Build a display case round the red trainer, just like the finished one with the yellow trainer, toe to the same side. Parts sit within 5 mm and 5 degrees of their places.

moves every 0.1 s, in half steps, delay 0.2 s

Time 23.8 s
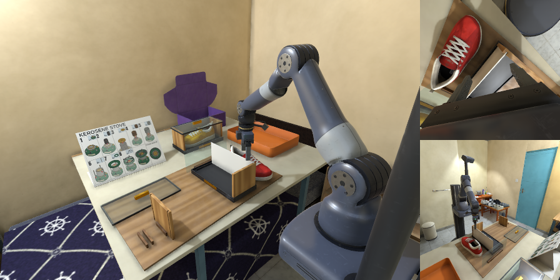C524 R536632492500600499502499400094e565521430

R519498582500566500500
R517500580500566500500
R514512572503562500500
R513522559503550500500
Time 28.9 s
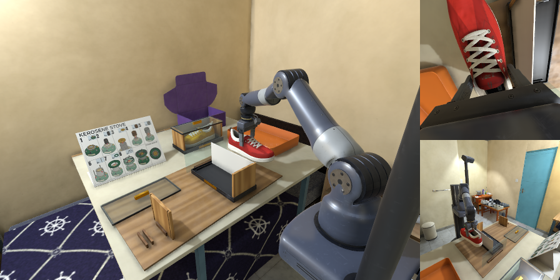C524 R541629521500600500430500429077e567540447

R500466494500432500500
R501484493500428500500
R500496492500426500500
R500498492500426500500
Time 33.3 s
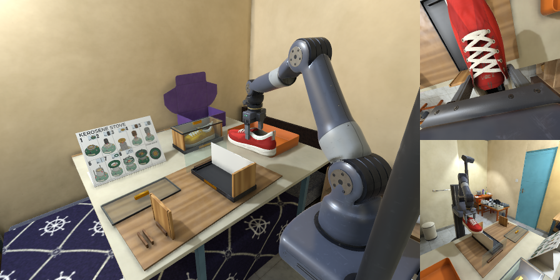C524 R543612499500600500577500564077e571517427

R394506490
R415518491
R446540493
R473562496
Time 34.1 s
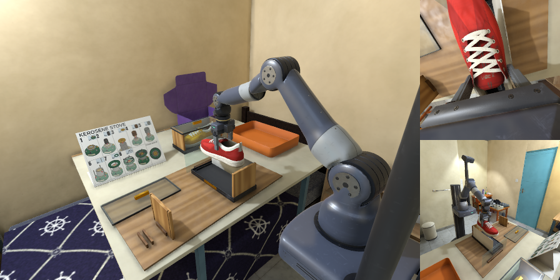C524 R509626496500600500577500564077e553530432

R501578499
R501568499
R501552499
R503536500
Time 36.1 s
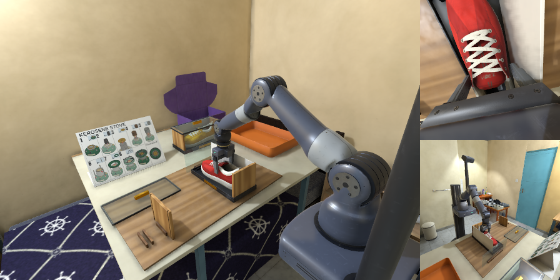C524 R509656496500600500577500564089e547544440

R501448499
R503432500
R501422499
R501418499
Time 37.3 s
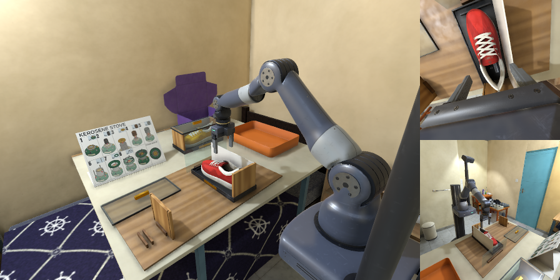C524 R509627496500600500577500564089e552530433

B501498503
B503491512
B505480524
B508470537
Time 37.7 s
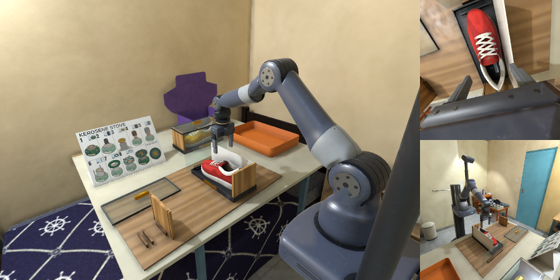C524 R509627496500600500576500564089e552530433

B511461547
B515454557
B517448565
B519444572
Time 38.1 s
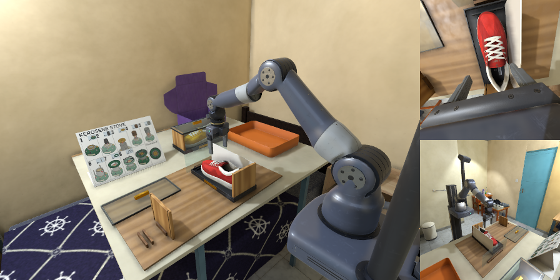C524 R502627495500600500568500573089e553530437

B519440575
B519439576
B519441574
B519444571
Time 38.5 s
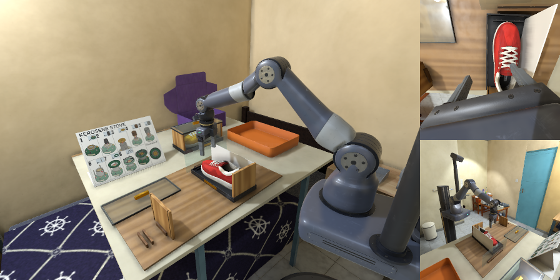C524 R489627492500600500550500586089e552530447

B518448566
B515455557
B512462549
B509470538
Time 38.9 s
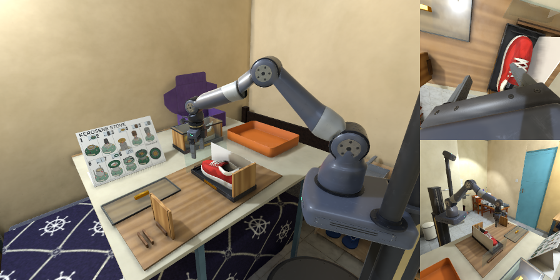C524 R478627487500600500531500595089e548530456

B506479526
B503489513
hold
hold
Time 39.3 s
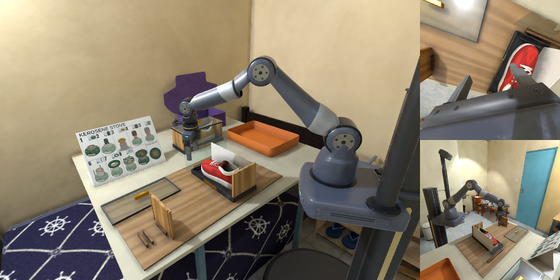C524 R473627484500600500521500598089e546530460

hold
hold
R501498499500500500460
R500498494500502500460
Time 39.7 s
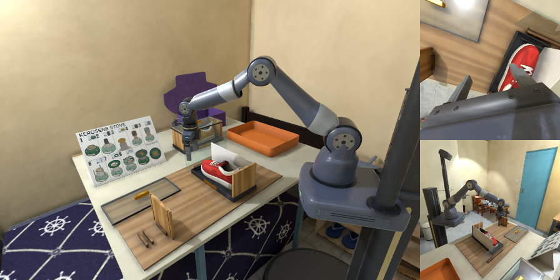C524 R473627483500600500521500598089e546530460

R495500485500504500460
R485502461500512500500
R475502434500518500500
R466500414500524500500
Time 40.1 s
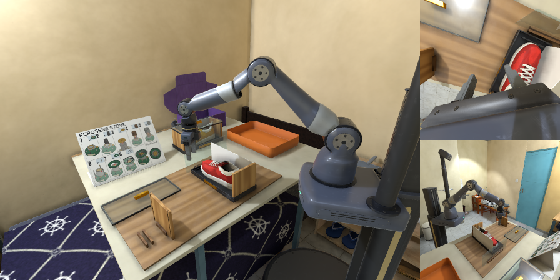C524 R472627481500600500524500597062e545530460

R461502402500528500500
R460504398499530501500
R460504398499528501500
R458502396500528500500
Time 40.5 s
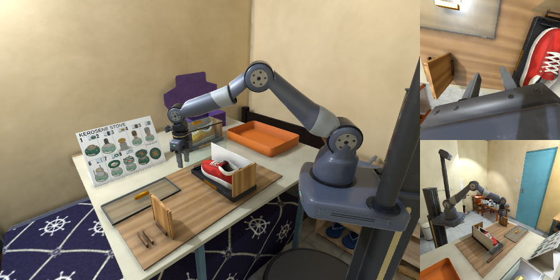C524 R464628461501600500542500591044e541533451

R460502400500528500500
R460502400499530501500
R460504403499530501500
R464504410499526501500
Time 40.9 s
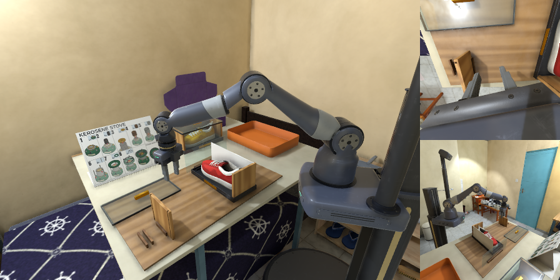C524 R454629439501600500560500580044e535540440

R470502424500520500500
R481500451500514500500
R491500478499508501500
R498498493
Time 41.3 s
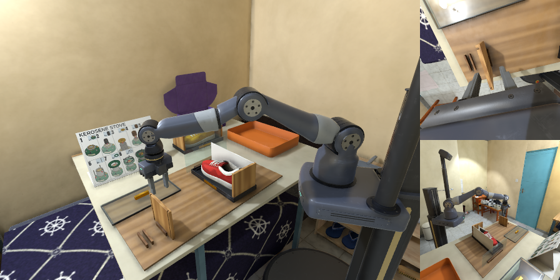C524 R447630420501600500574499568044e530551430

hold
hold
hold
hold
hold
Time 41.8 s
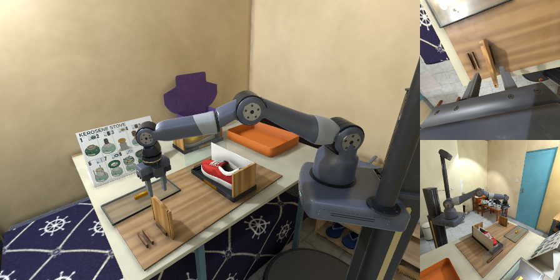C524 R446630418500600500575500566044e529554429

R503496503
hold
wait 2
R503498503500500500486
hold
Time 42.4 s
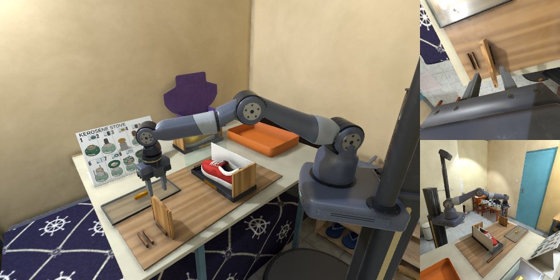C524 R446630418500600500575500566044e529554429

R503498500
hold
R503504500
R503518500
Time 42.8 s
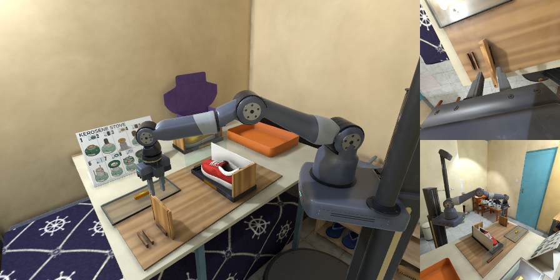C524 R446630418500600500575500566030e529554429

R504538498
R506558497
R504568498
R503566500
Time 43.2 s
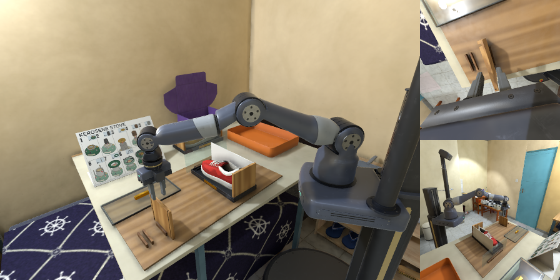C524 R447636418500600500575500566030e529555429

R503552500
R503528500
R503510500
R501500501
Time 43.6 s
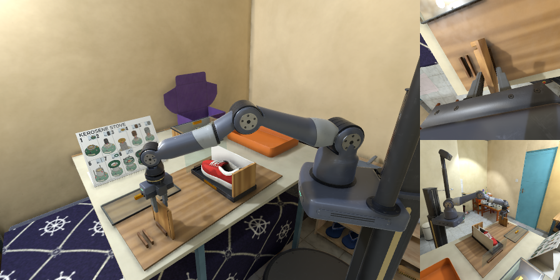C524 R447649418500600500575500566030e527562428

hold
R501498501500500500470
hold
hold
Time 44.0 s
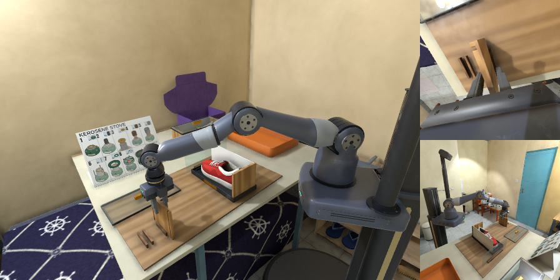C524 R447650418500600500575500566030e526563428

hold
hold
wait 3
R503490503
R503478503
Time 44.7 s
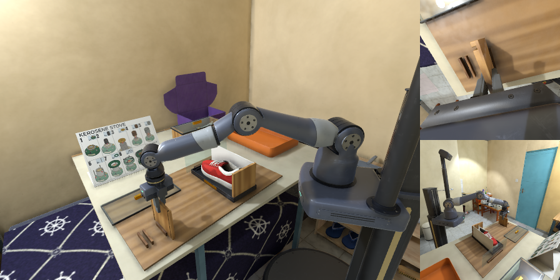C524 R447650418500600500575500566012e526563428

R503450506500494500500
R507424515500488500500
R516400541500478500500
R524388567500466500500
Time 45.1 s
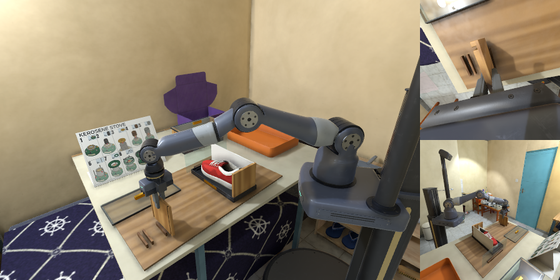C524 R447643418500600500573500568012e527560428

R532384594500460500500
R536388612500456500500
R538408619501456499500
R538428622501456499500
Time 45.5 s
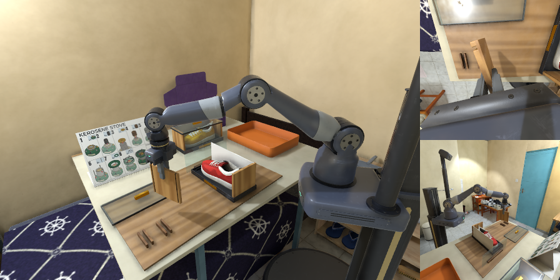C524 R452620435500600500553501585012e534543436

R538456622500454500500
R538480619500454500500
R538494619501456499500
R538498619501456499500
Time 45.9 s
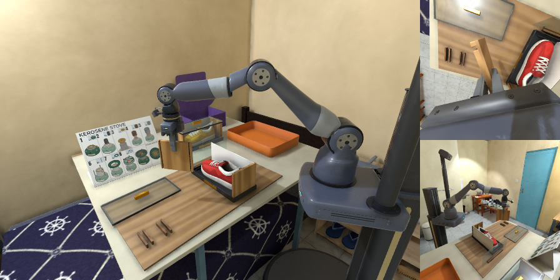C524 R459607461500600499521501598012e542532448

R538498619500456500500
R538498619501456501500
R538498619501454501500
R535498617500454500500
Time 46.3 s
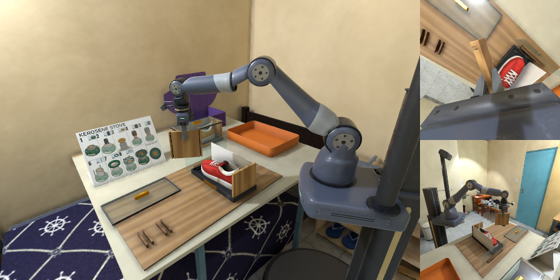C524 R467606488500600500488500599012e546530460

R537498621500454500500
R536498615500456500500
R535500605501462499500
R527504587503468500500
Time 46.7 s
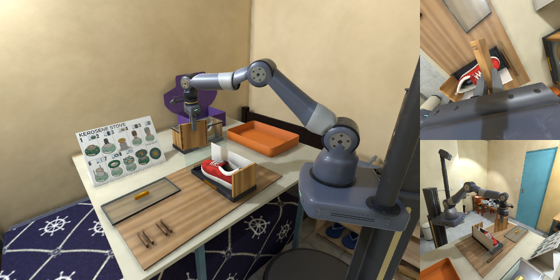C524 R474606514500600499455501589012e548534473

R518510556501478501500
R510514527500488500500
R504512510
hold
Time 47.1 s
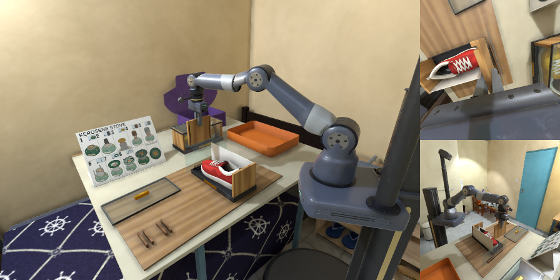C524 R479608531500600500437500578012e549540483

hold
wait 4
R501498496
hold
hold
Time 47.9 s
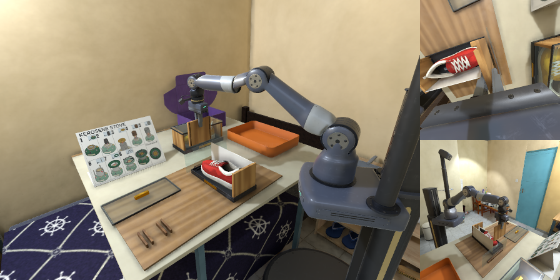C524 R479610531500600500436500577012e549542484

hold
R507500493
R511504486
R510506484
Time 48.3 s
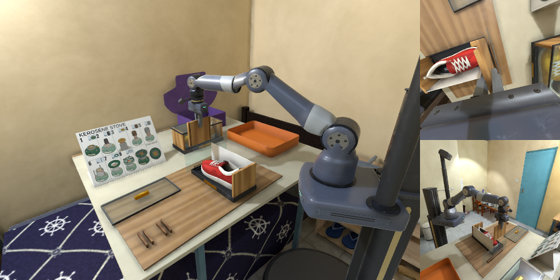C524 R479610531500600500436500577012e549541483

R507510487
R504512493
R503512497
R503514500
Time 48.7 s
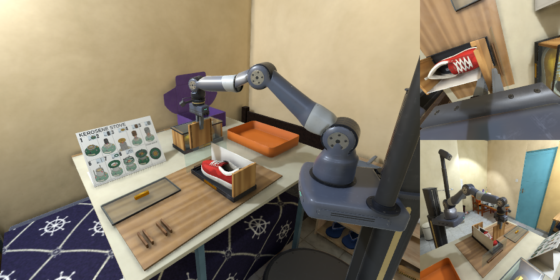C524 R481612528501600500437500577012e550538482

R503514500
R501506499499498501500
hold
hold
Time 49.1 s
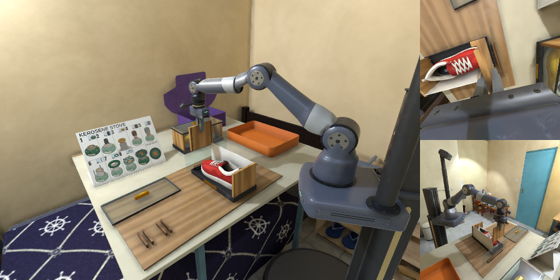C524 R481615528501600500436501577012e550539482

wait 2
R501510499
R501528499
R501550499
R501568499
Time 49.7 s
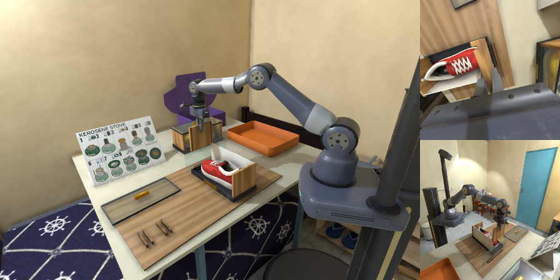C524 R481616528501600500436500577012e550539482

R500580497
R500578497
R501568496
R501556496
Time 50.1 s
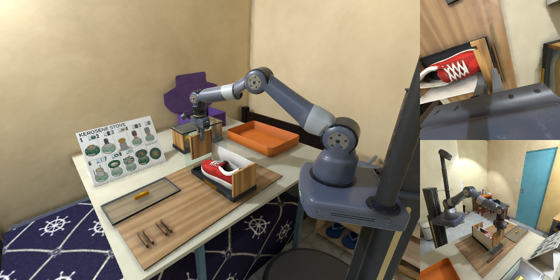C524 R481631528501600500436501577012e548544484

R500538497
R500524497
R500516497
R500516497
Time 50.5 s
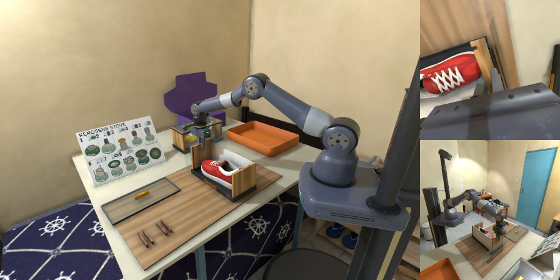C524 R481644528501600500436501577012e545549485

hold
hold
hold
hold
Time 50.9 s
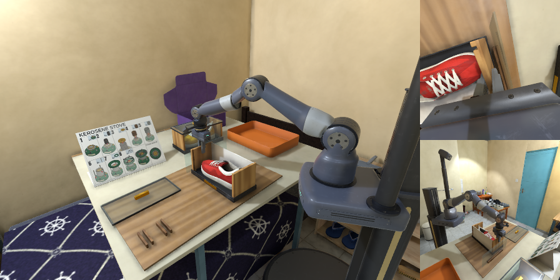C524 R481647528500600500436501577012e545551486

hold
R501498499
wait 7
R501498499500500500514
hold
R500500497
hold
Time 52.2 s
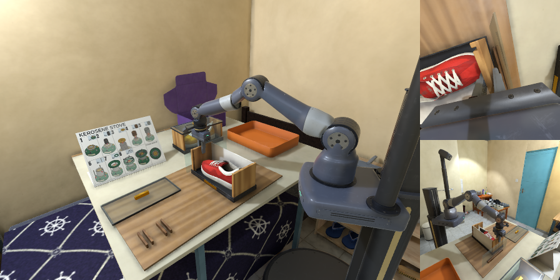C524 R481647528501600500436501577020e545551486

hold
hold
hold
hold
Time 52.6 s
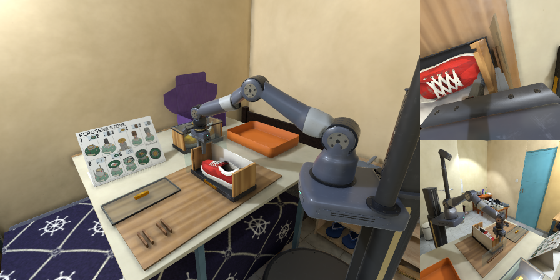C524 R481647528501600500436501577026e545551485

R501498501
R501498501501500501500
R503498500
hold
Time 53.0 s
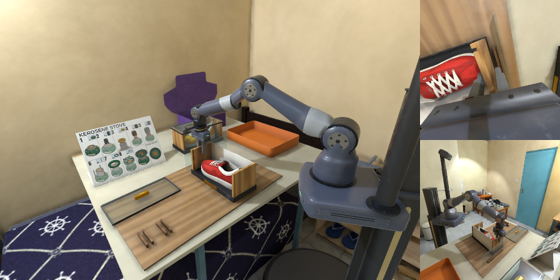C524 R481647528500600500436500577026e545551486

hold
hold
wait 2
R503490500
R503478500
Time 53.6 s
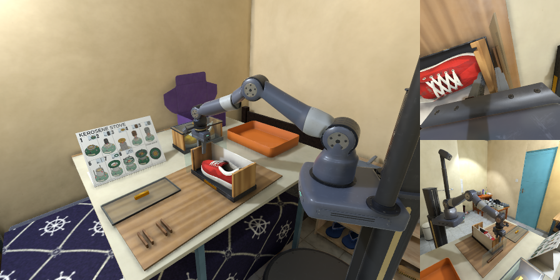C524 R481647528500600500436500577026e545551485

R504452501
R510434504500498500507
R530434515
R554448527
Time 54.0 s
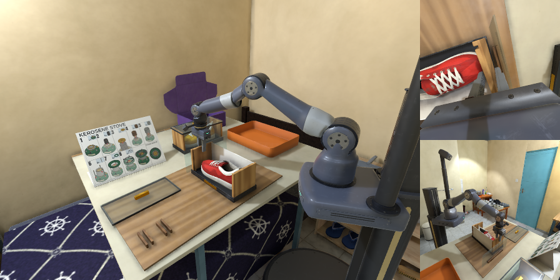C524 R481642528500600500436500577026e546548485

R576468539500498500500
R589488546
R586498546499498499500
R574500541
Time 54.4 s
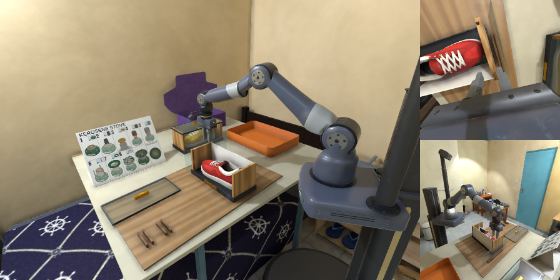C524 R492631534500600501435499576033e554538486

R547500523500498500500
R526498511
R510498504
hold
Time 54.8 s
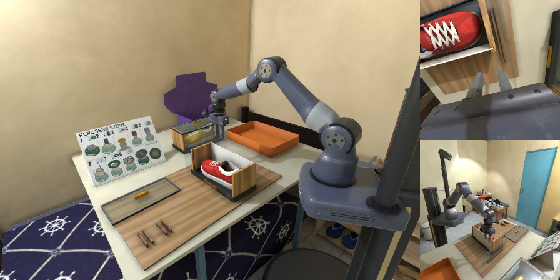C524 R507631543500600500434500575033e561533490

hold
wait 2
R499498501500500500493
R493498504
R478498512499500499500
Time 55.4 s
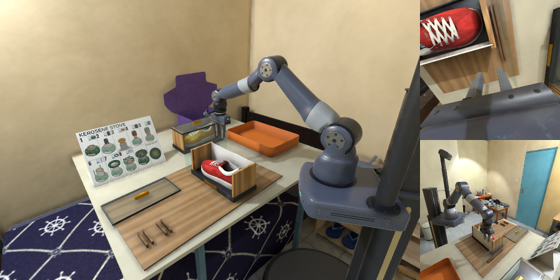C524 R508631543500600500434500575033e562533490

R464498521497500497500
R455504526496500496500
R453510529496500499500
R461526523496500499500
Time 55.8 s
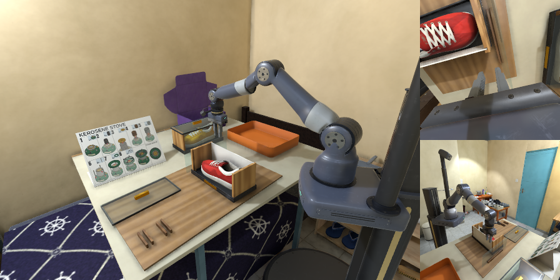C524 R504630545501600499434501575026e559538492

R476540516
R489552509
R497558503
R500558500
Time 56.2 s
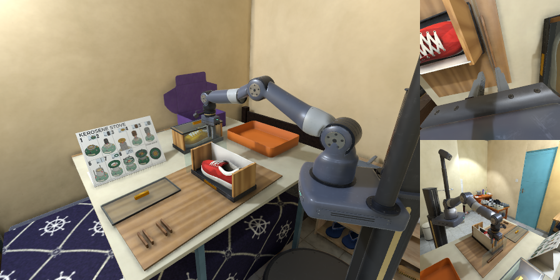C524 R494636551503600495434506575026e552555497

R501548499
R501530499
R501514499
hold
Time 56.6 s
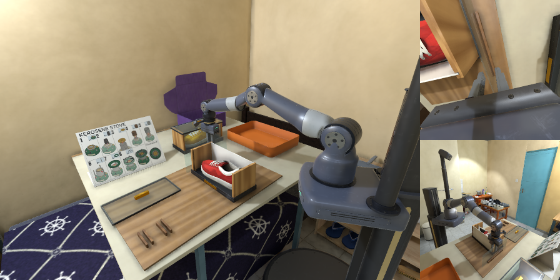C524 R494649552503600496434505575026e551562499

hold
R501498499500500500475
hold
hold
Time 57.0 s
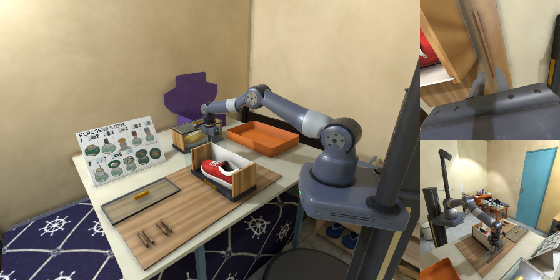C524 R494651552503600496434505575026e551563499

hold
hold
hold
hold
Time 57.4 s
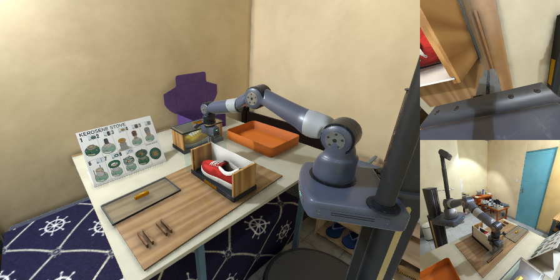C524 R494651551503600495434506575003e551563499

hold
R500492503
R500480503
R499450504
R497422503
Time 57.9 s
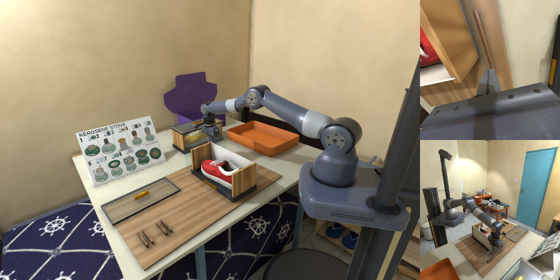C524 R494651551504600495434506575003e551564499

R499398501
R503386497
R503384497
R503388491500498500500
